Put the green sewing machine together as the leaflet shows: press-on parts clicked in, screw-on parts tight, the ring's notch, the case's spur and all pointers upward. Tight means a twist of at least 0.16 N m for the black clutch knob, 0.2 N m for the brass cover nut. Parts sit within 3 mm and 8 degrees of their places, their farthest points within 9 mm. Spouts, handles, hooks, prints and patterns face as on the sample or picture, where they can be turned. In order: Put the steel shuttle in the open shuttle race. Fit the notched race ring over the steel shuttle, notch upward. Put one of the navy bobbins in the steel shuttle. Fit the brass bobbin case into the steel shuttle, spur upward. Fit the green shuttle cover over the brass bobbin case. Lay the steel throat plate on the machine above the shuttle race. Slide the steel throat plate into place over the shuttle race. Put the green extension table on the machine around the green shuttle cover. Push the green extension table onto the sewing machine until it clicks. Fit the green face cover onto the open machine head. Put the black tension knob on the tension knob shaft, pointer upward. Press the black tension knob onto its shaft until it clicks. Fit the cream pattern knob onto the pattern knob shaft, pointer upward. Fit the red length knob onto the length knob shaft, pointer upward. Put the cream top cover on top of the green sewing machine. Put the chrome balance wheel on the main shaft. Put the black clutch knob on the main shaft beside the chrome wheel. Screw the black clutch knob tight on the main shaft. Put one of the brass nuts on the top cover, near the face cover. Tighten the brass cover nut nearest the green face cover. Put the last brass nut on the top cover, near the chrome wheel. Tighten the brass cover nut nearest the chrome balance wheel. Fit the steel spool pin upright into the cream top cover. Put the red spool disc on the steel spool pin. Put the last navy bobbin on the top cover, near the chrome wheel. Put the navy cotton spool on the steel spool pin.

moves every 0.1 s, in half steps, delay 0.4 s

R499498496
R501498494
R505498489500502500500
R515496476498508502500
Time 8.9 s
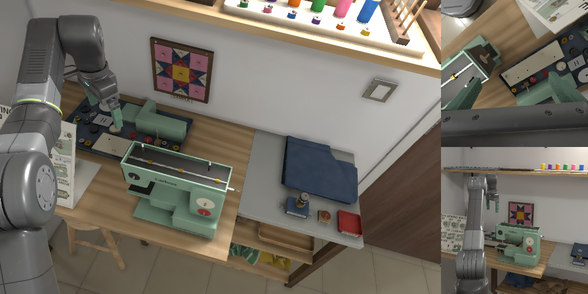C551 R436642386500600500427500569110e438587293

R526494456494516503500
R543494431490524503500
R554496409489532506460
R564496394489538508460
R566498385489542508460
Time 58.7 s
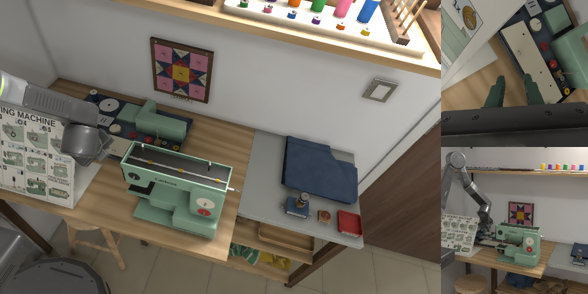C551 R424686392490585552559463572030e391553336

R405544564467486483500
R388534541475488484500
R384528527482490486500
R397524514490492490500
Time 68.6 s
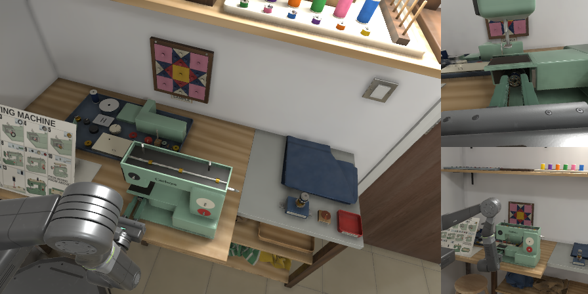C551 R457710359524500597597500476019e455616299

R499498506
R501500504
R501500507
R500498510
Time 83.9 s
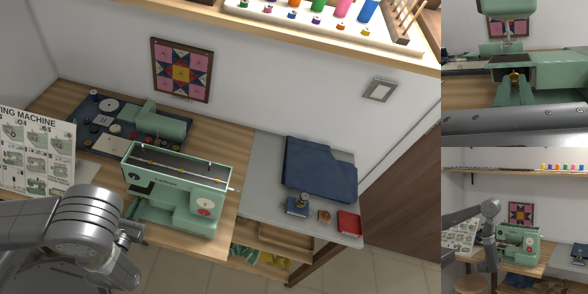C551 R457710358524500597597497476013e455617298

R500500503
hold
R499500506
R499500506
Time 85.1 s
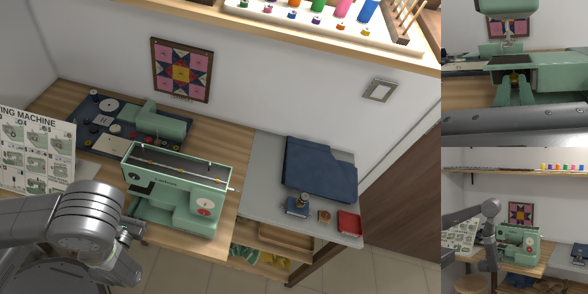C551 R458710361524500597597497476013e455617300

R501500507497500500500
hold
hold
hold
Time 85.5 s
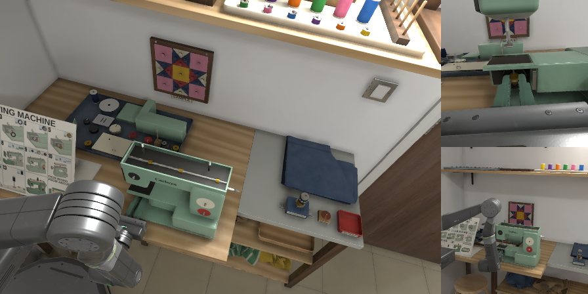C551 R458710361524500597597497476013e455617300

R501500507500500500500
R501502507
R501504512
R503504513
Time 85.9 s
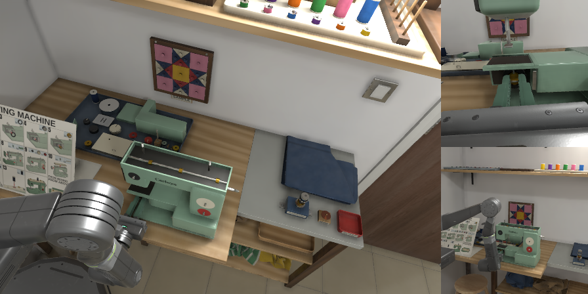C551 R458710361524501597597496476013e455616300

R503506518
R505506519
hold
hold
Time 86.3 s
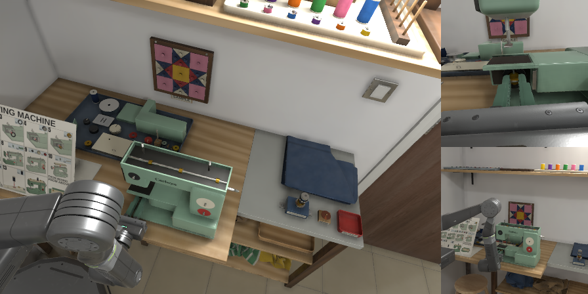C551 R458710361524500597597497476013e455617300

hold
R503506513
R502504509
R501502504
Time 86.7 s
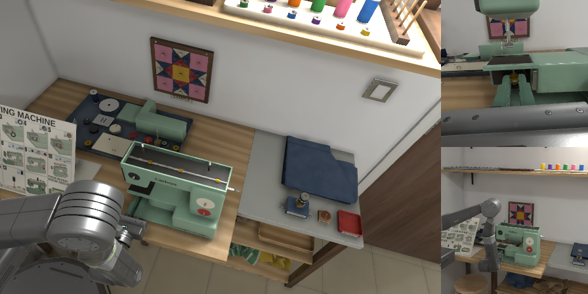C551 R458710361524499597597497476013e455617301

R500500503497500500510
R500500503
R500500503498500501508
hold
hold
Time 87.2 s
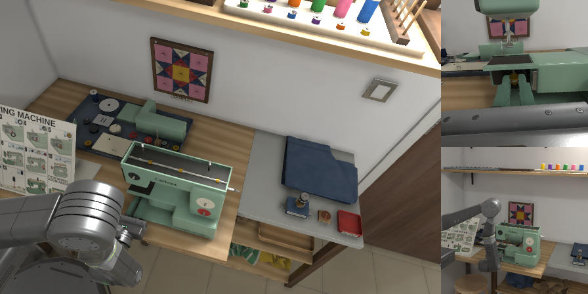C551 R458710361524500597597497476013e455617300

hold
hold
hold
hold
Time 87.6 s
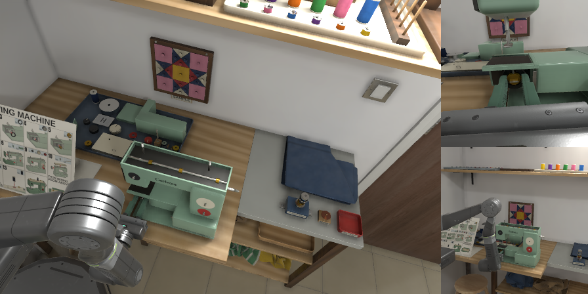C551 R458710361524500597597497476023e455616300

R495500491
R492498481
R487496464499500498500
R479492453498502494500
R463482463493502488500
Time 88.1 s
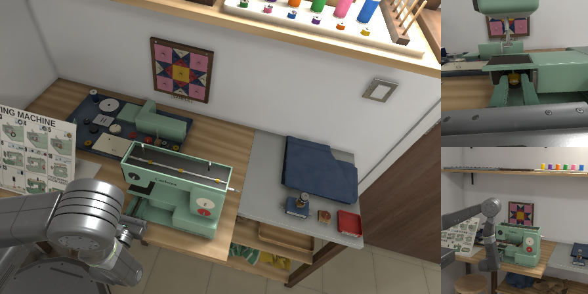C551 R458711360524501597597497476021e455616300

R450468481488502481500
R428450502480498470500
R413438519468494462500
R406438542457484457500
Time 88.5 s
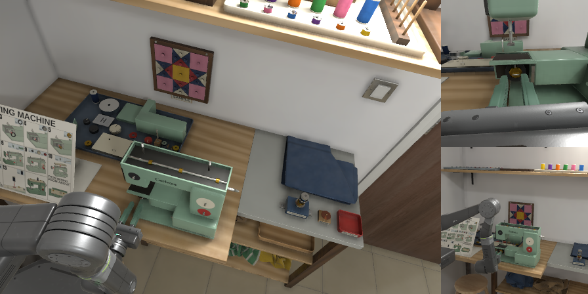C551 R453709352525502597597492475021e453614292

R407446562447472455519
R422462578441462457500
R442474588441458460500
R464474601446454463500
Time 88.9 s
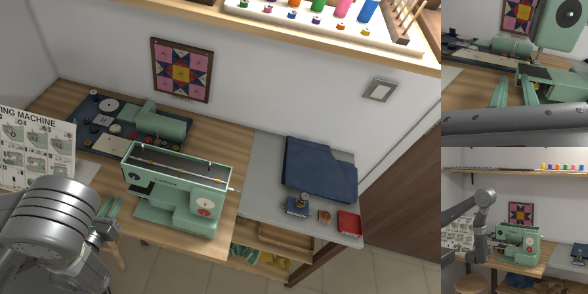C551 R436697356523518596591462485021e445595296

R485464611453454463500
R502458620465456464500
R507458624474456472500
R502474627478450484500
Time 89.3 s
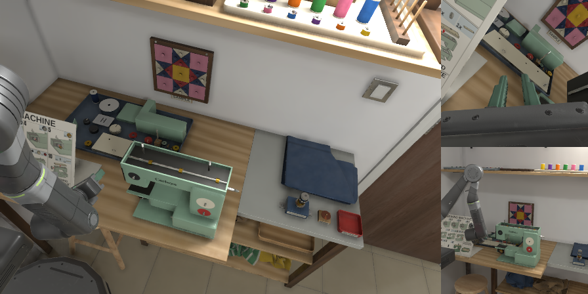C551 R424691372507549587576441527033e426571316

R490494627476446496500
R465526618469444512500
R439548601458446525500
R414556582456454532500
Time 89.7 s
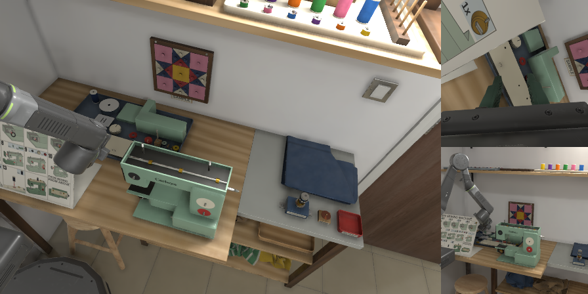C551 R424682398493569572545438563040e397555334

R396550568459462532500
R383538555463468531500
R380528545466472529500
R395524534471478525500
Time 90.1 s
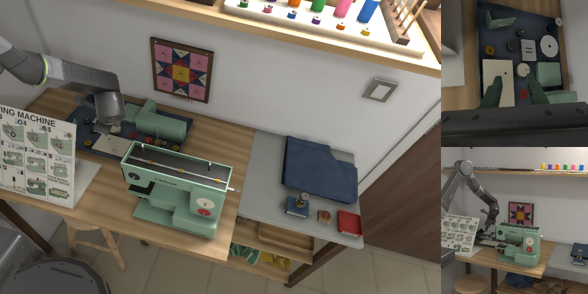C551 R412690425455581538517466592040e395569362

R413524525479482519500
R443526514487490513500
R468530507492494506500
R488524501
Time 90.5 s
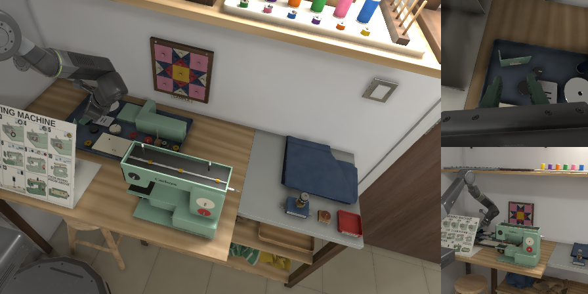C551 R387698435434575505500493600040e388584381

R496514498
R500504497
hold
hold
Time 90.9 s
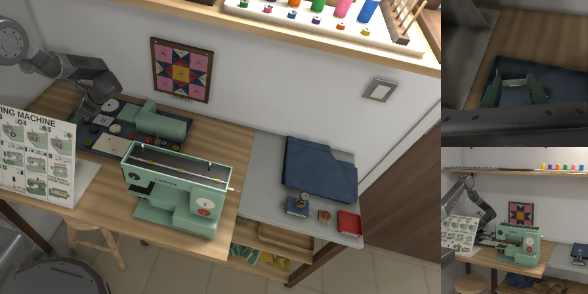C551 R379703438430571496494500600040e386591387

hold
hold
hold
R499498496
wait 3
R499504498
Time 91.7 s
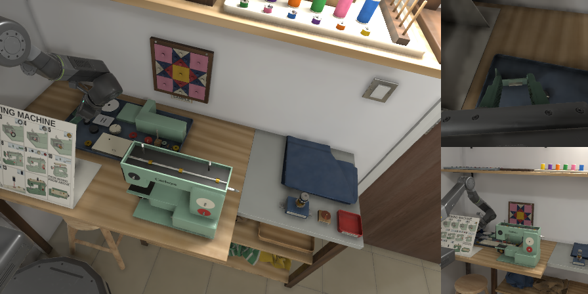C551 R379705438430571496495500600040e386592388

R497510500500500503500
R497524500
R499536498
R499544498
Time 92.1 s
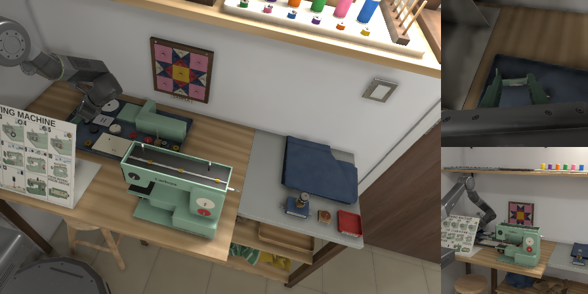C551 R379705437430571496495500600040e386592388

R499546498
R499540498
R499532498
R499520498
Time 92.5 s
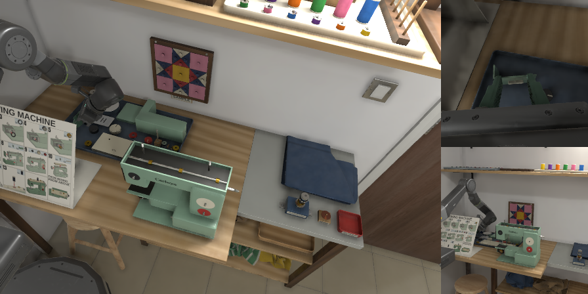C551 R379712437429570496495500600040e388598391

R499510498
hold
R499500498
R499500498500498500460
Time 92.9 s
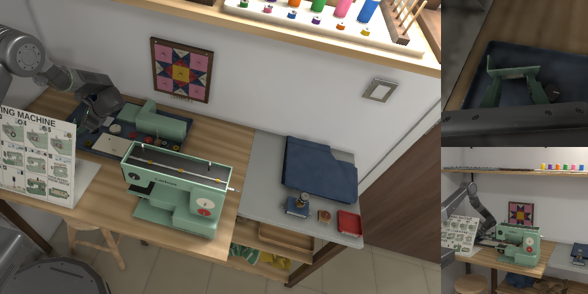C551 R379719437429570496495500600040e388602393

hold
hold
hold
R499498498
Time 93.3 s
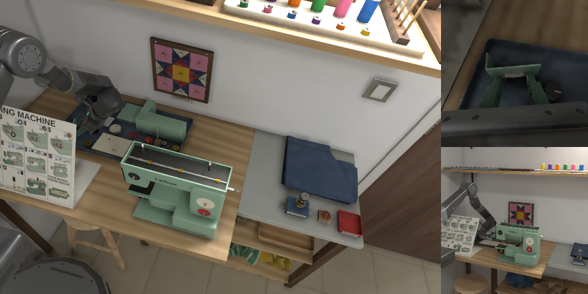C551 R379720437429570496494500600040e389604394

hold
hold
hold
R499490498
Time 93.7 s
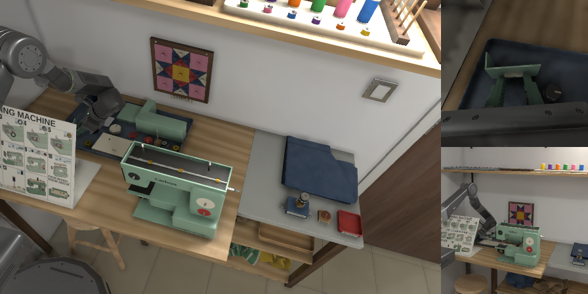C551 R379720437429570495494500600029e388604394

R499478498
R503458498502502499500
R510446497503504498500
R532450493505510494500
R555462490509518488500
R584464481517528482500
R606460471522536476500
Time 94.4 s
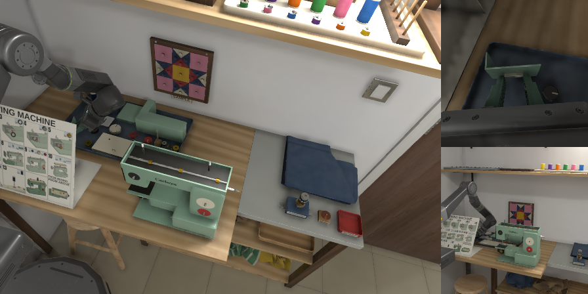C551 R380714437429571497495500600029e388597390

R618450459525542470500
R619442451528544468500
R610432440532544463500
R597426430532544460500
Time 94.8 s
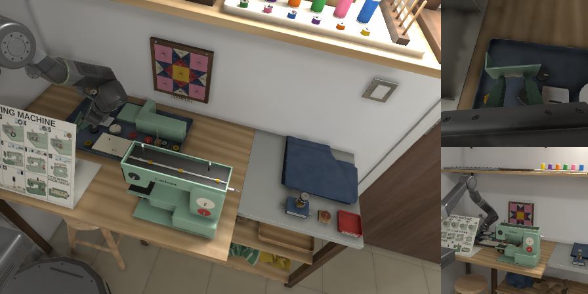C551 R394705434438577515511490599029e394584379

R578426412529544460500
R560434395525544460500
R537452378514542469500
R520472366504540479500
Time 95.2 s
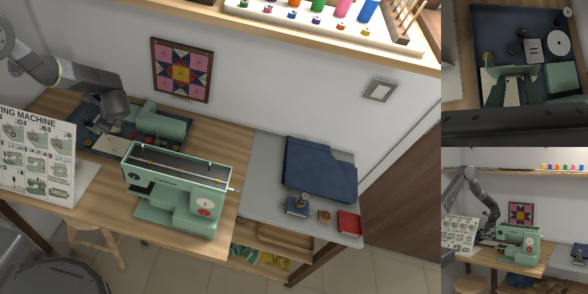C551 R416695425464582545533467588029e396570362

R506490361499538488500
R497504358496538498500
R487518359497540510500
R479526362499542518500
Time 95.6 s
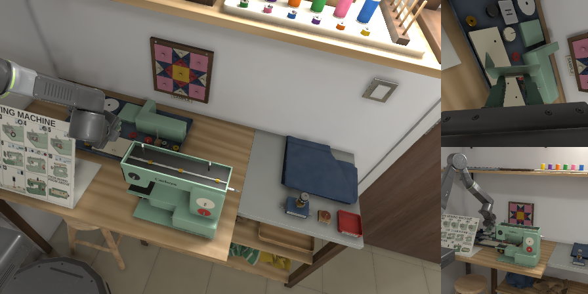C551 R431680399508576564547440565029e388551334

R480534366503546530500
R484544375512552541500
R508554400521556550500
R539562429528556552500
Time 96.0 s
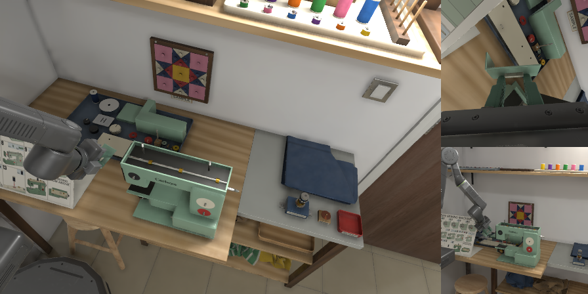C551 R430681372525577559562441551029e385547323

R569574459531548550500
R587580481529540544500
R583574499523530533500
R566562510517522522500
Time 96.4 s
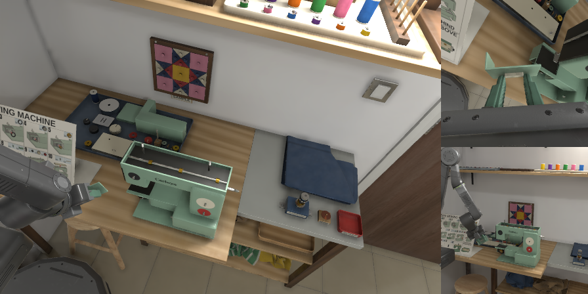C551 R428690346524579556590460518029e397550312

R543542523511514514500
R528524529506508508500
R514508527
R505502516
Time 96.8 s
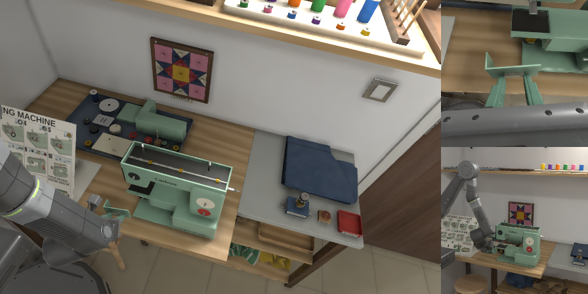C551 R447708340517573566598494481029e429573304

R499498506
R498498501
hold
hold
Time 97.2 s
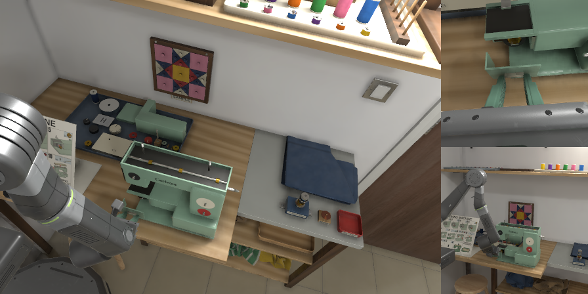C551 R453713346517571568597500476029e433577307

hold
hold
R497498502
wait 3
R500500503
R501500507
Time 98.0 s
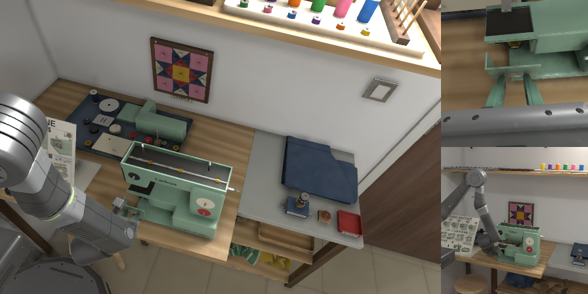C551 R453713346517571568597500476029e432577308

R502500509
R503498510500498500500
R501498512
R501498512
R501500512
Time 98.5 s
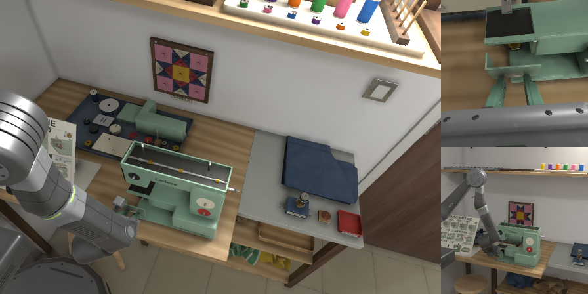C551 R453713347517571568597500476029e433577308

R501500512
R501498512
R501498512
R501498512
